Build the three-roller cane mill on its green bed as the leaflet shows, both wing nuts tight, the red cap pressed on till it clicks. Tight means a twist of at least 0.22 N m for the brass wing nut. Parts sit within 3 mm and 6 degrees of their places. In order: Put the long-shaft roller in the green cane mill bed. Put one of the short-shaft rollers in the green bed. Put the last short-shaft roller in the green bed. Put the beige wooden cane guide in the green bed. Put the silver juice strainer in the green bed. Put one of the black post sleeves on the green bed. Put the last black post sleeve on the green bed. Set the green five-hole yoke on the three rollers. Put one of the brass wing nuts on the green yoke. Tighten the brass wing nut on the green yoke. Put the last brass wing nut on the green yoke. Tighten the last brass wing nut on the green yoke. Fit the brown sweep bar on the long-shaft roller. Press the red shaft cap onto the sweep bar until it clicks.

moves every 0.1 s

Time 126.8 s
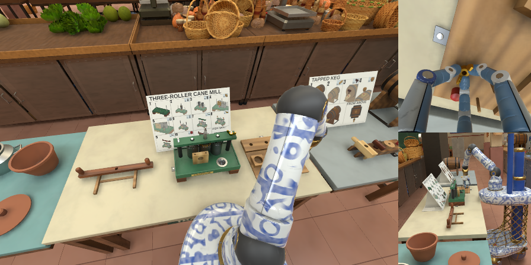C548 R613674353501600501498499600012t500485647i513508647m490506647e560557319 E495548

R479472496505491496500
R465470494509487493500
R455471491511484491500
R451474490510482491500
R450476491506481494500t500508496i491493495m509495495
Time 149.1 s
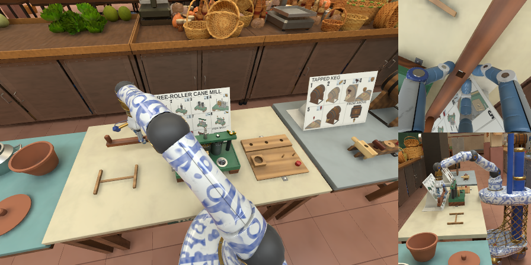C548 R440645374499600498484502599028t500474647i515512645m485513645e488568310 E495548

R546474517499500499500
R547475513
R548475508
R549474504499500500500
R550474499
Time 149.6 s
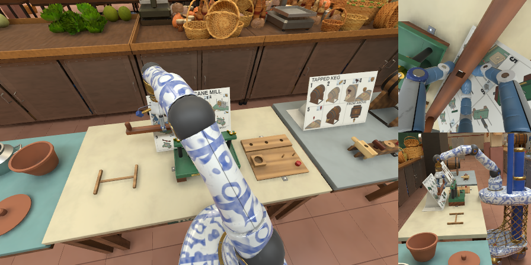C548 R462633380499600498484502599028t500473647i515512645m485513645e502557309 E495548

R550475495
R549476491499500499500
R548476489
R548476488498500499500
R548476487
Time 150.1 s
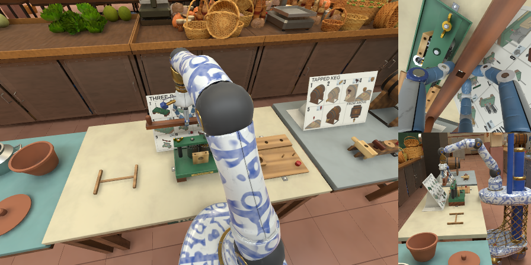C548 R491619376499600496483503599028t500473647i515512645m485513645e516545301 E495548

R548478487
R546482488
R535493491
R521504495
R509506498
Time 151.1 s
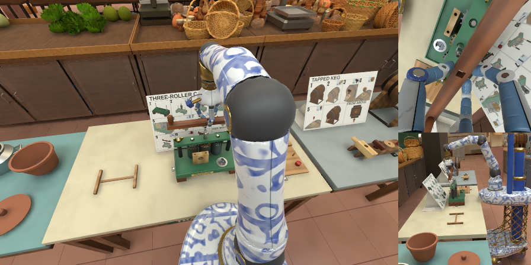C548 R512614371500600495483505598028t500473647i515512645m485513645e525539294 E495548

R497500495
R494501491501500499500
R493502489
R493504490m504492497
R496505494
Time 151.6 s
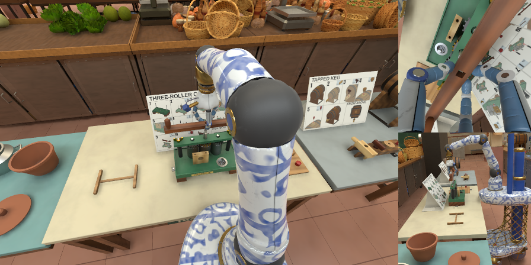C548 R509615367501600496483504599028t500473647i515512645m485513645e525538290 E495548

R498507497
R500509500t500512496m505493497
R500510500
R500510500
R500510500
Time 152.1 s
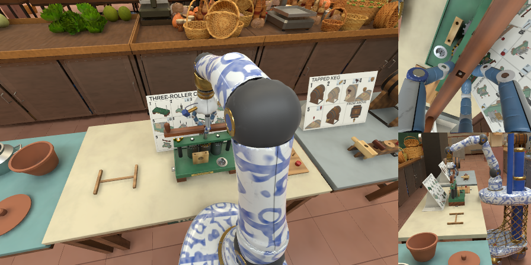C548 R509620366501600496483504599027t500473647i515512645m485512645e525538291 E495548

R501510500
R500509500
hold
R500501499
hold
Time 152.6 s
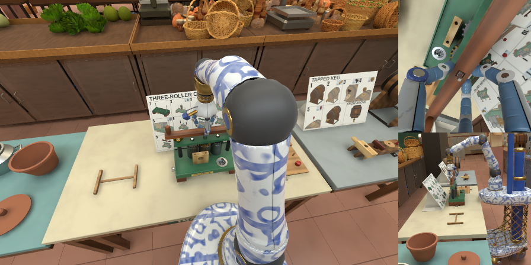C548 R509624366501600496483504599027t500473647i514512645m485512645e525538292 E495548

hold
R500501500t500506498i497496499m502496499
Rt500499500i500499500m500499500
Ri501500500m499500500
Rt500499500i502501500m498501500
Rt500498500i503501500m497501500
Rt500497500i503501500m497501500
Rt500493499i512504501m489504501
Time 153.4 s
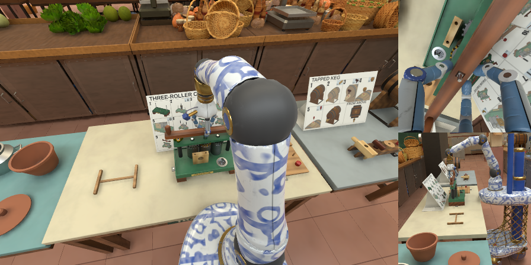C548 R509624366501600496483504599034t500470648i517514645m483514645e525538292 E495548

Ri513504501m488504501
Rt500497499m490503501
Ri505501501
Ri502500501m497500501
hold
Ri501500500
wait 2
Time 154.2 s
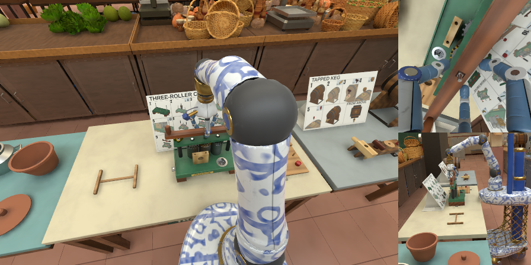C548 R509624366501600496483504599054t500465646i530518647m470518647e525538292 E495548

R500488500501500500500t500504500i496497500m504497500
R503476498502500500500
R515473490506501501500t500504500i496497500m505497500
R529478482511502503500t500503500i496498499m504498499
R539492475515502503500t500510497i488493495m512493495
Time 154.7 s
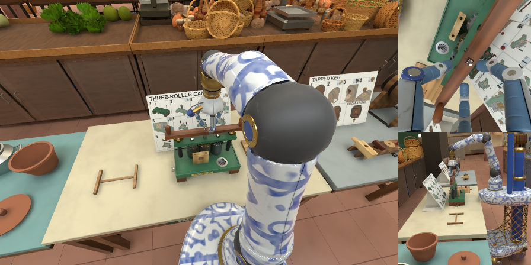C548 R515614362499600505485495599043t500470646i526515647m475514647e532534281 E495548

R543506473515502502500t500501500i497499499m503499499
R543516473513503500500i502501501m498502501
R543519473510503499500e528501459
R542519475505503497500e522503470
R542520477501503497500e514503479
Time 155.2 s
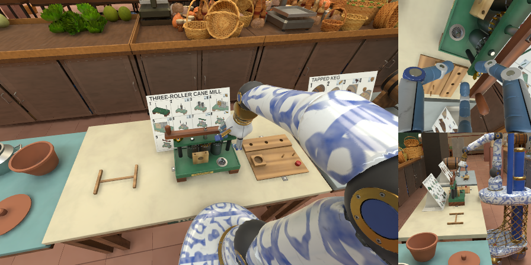C548 R538621349499596527490473596040t500471646i524514646m476514646e547533257 E495548

R544520480499504496500
R545520482499504496500
R546521486499504496500
R547521490498504495500
R548521494498504495500
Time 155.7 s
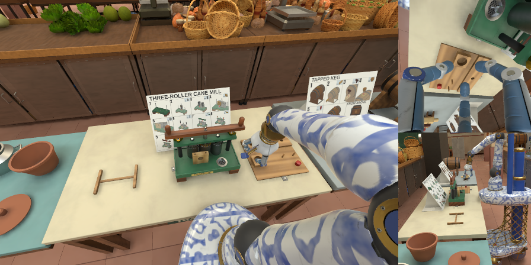C548 R563633341507596525495475597041t500471646i524514646m476515646e549533254 E495548

R549521498498504496500
R549521502498504497500
R549520506498504496500
R550519510499504496500
R551518513500504496500
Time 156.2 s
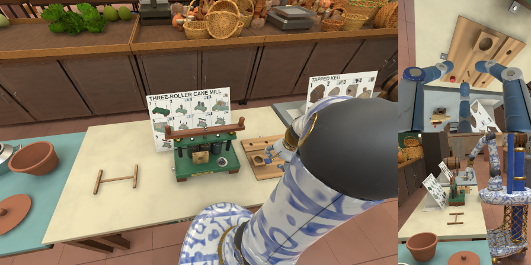C548 R588644342513597522500478598041t500471646i524514646m476515646e542533277 E495548

R551518516499504497500
R549519517497503499500
R548519519493503503500
R548519519490503506500
R547522519489503508500
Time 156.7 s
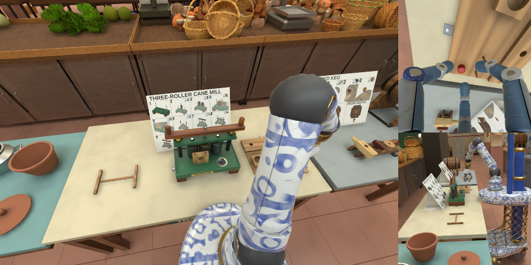C548 R611653350512598514505486599041t500471646i524514646m476515646e550546309 E495548

R543523517491502509500
R530524512494501507500
R516521507497501504500
R505513504
R501505501500500500500
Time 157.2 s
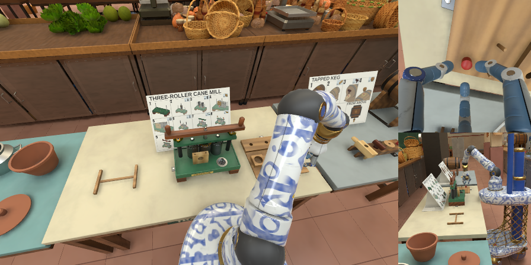C548 R627665356500600500509500600041t500471646i524514646m476515646e564562323 E495548

R500500500
hold
hold
hold
R501509504t500504500i496498500m503497500
R502518506
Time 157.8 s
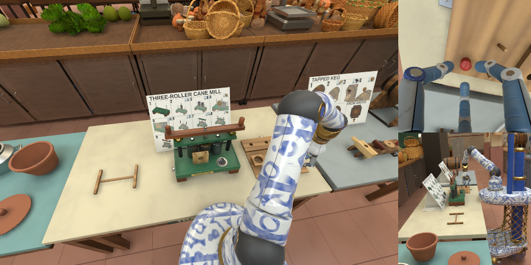C548 R627668357500600500509500600038t500473646i523513646m477513646e564563324 E495548

R502523505t500504500i496498500m504498500
R501521501t500504500i496498500m504498500
R500513500t500504500i496498500m504498500
Rt500504500i496498500m504498500
Rt500504500i496498500m504498500
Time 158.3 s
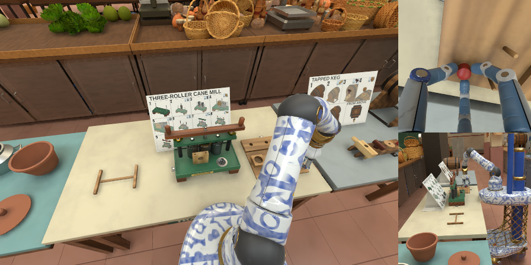C548 R628675358500600500509500600026t500479646i518511646m482511646e567568326 E495548

Rt500504500i496498500m504498500
Rt500504500i496497500m504498500
Rt500499500i501500500m504497500
Rt500511495i486491492m514492492
Rt500523487i472483479m527484480
Rt500525485i469483477m528484478
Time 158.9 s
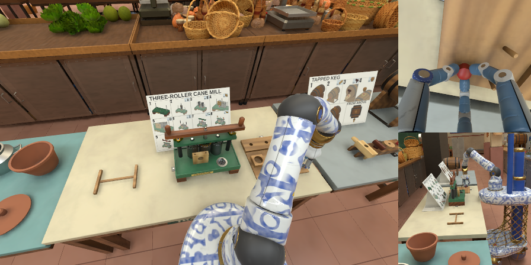C548 R628675358500600500509500600018t500482646i515509646m487508646e567568326 E495548

Rt500522488i473484481m524486483
Rm524486483
hold
hold
R498489500501499499500e492494499
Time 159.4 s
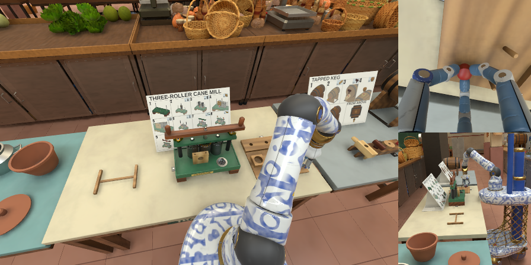C548 R628675358500600500509500600017t500482646i514509646m487508645e567568326 E495548

R494477499502498497500
R480468496506495494500
R467466493509492492500
R457466491511490490500
R454468491511489490500t500524486i471481477m527484479
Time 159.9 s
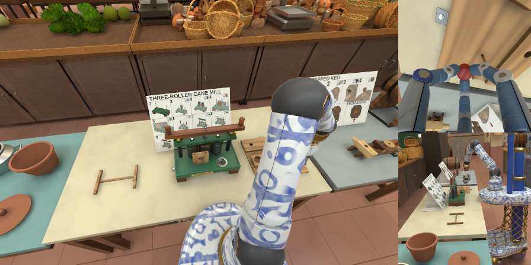C548 R613657355513598517495484599017t500482646i514509646m487508645e552549312 E495548

R453469491507488493500t500521489i474483481m524486483
R453470492503488497500t500524486i471481477m527484479
R453471494500488499500t500527483i468480473m530483475
R453470495498487500500t500530481i465478469m533481471
R453471496498486501500
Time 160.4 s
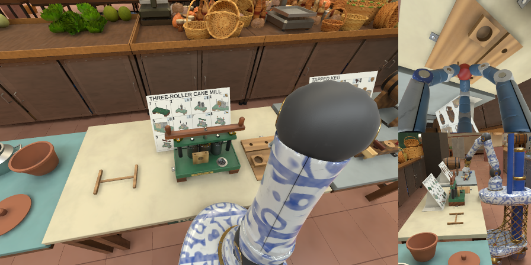C548 R588641351514596525471480594016t500483645i514509646m488508645e541535284 E495548

R453472497498486502500m532481472
R453472499498487501500
R452472501498487501500
R451473504499486501500
R451475507499486501500
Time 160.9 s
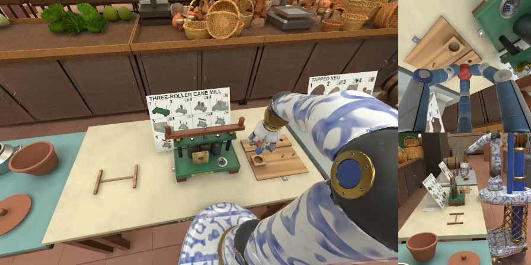C548 R562627351507596526449481584016t500483645i514509646m487508645e546532263 E495548

R451476509499486501500
R450477512499487501500
R450478514499487501500
R450480517497487501500
R450481518493488501500
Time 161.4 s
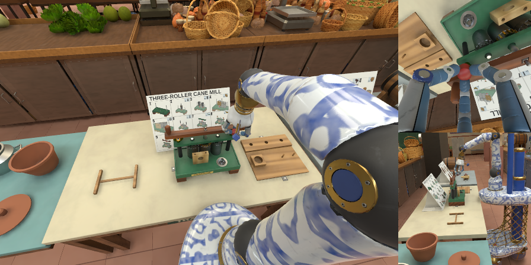C548 R538616357501597525432482571016t500483645i514509646m487508645e544532264 E495548

R450481519489489501500
R450482520486489500500
R451486520486490499500
R461496516489493498500
R474505510493495499500
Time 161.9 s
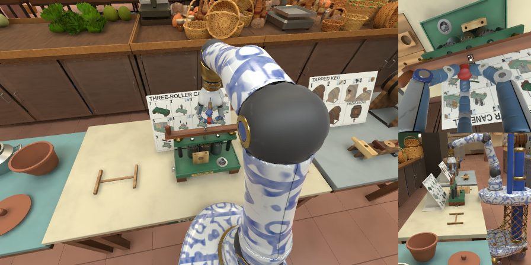C548 R512610366500600502419499559016t500483645i514509646m487508645e528535284 E495548

R488509505
R497509502t501527483i467478472m530482476
R500505500500500500500t501522488i473481480m524486483
Rt501521488i474482481m523487484
Rt501521488
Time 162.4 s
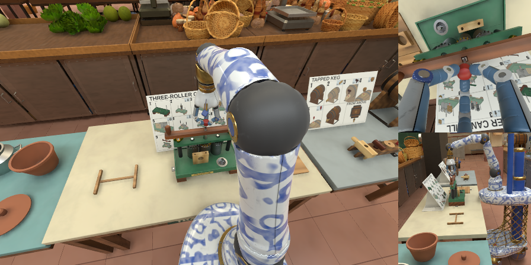C548 R510612366500600500418500558017t500482646i515508646m487508645e525537287 E495548

Rt501522488
hold
R500502497499500500500
R500505495
R499507496498500500500e496501500
R499507497e495502502
R500507499
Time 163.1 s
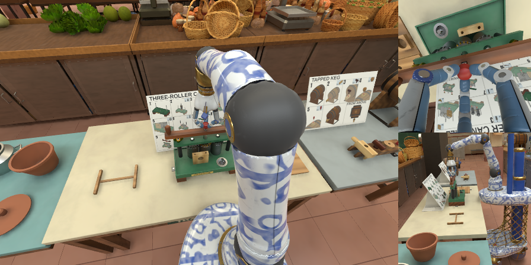C548 R509615365500600498418501558017t500482646i515509646m487508645e524537287 E495548

R501506499
R500506500
R500506500
R500506500
R500506500
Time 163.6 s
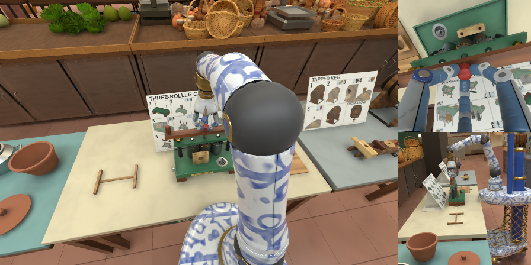C548 R509618365500600498418501558017t500483646i515509646m487508645e524537288 E495548

R500507500t501523487i472481478m524485482
R500509500t501526484i469479474m527483479
Rt501528482i466478470m530482475
Rt501530481i466478470m531481475
Rt501529481
Rt501529481
hold
R501500500
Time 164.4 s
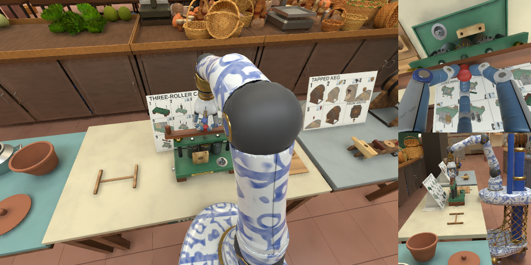C548 R509619365500600498418501558015t500483645i514508645m488507644e524537288 E495548

R501495500
R500495500
Rt501527484i468479473m528483478
R500497500t501529481i465477468m531481474
Rt501530481
Rt501523486i472481478m525485482
Rt500508496i489493494m509495495
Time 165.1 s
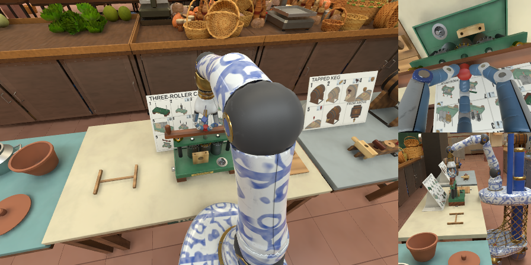C548 R509618365500600498418501558017t500482645i514509646m487507645e524537288 E495548

Rt500499500i501500500m500501500
Rt500499500i501501500m499501500
Rt500499500i501501500m499501500
Rt500499499i501501499m499501499
Rt500495500i505502500m494503500
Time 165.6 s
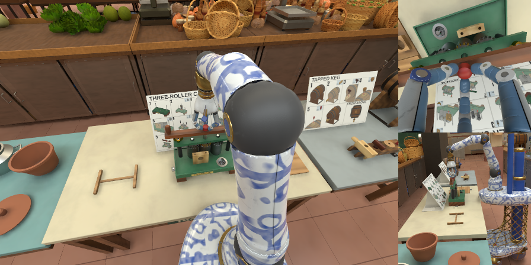C548 R509618365500600498419501558023t500479646i517511646m485509645e524537288 E495548

Rt500493501i506503500m493504501
Rt500495501m493503501
hold
Rm498501500
hold
hold
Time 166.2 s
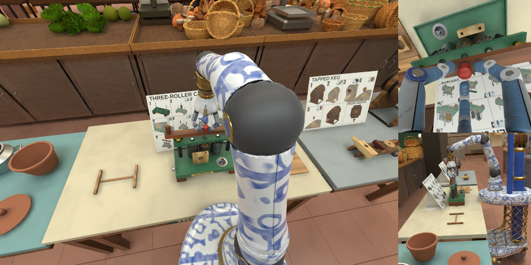C548 R509618365500600498419501558037t500474647i523513646m477513646e524537288 E495548

R500490500t500494500i505503500m495503500
R501481500500500501500t500488500i510506500m490506500
R502474497502500501500t500485500i513508500m486508500
R502472492504500501500t500489500
R504473483507500502500
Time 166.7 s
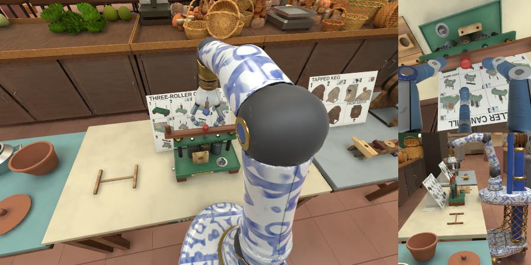C548 R510606362498600502419497558067t500458647i536521646m464521646e528535283 E495548

R507477476509500503500
R509481469510499503500
R509485465511500503500
R510488463511500503500
R510489464510500502500
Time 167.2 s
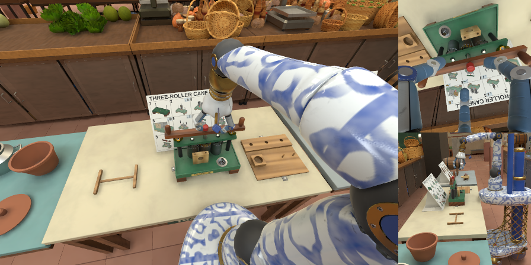C548 R514598347493598521419482556070t500457647i537522646m463522646e548533259 E495548

R508492471507500501500e534509466
R506495480504500501500
R503497490
hold
hold
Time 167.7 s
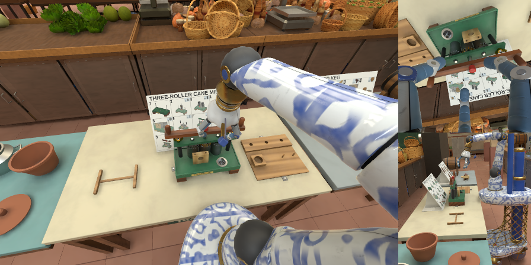C548 R517595338492595528419477555070t500457647i537522646m463522646e559536247 E495548

hold
hold
R500500500
hold
hold
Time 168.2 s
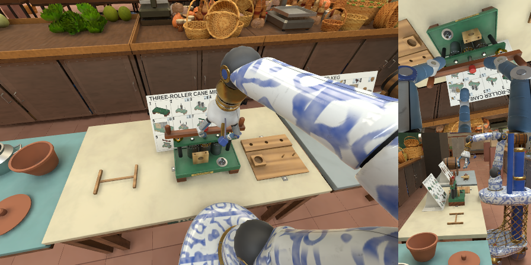C548 R517595338492596528419477555070t500457647i537522646m463522646e559536248 E495548

hold
hold
hold
hold
hold
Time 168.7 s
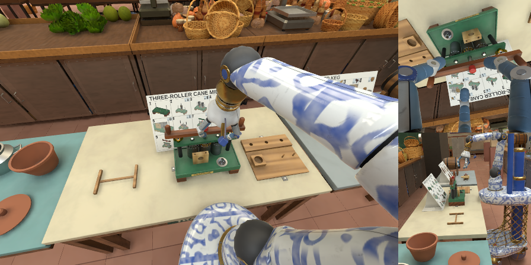C548 R517595338492596528419477555070t500457647i537522646m463522646e559536248 E495548

done
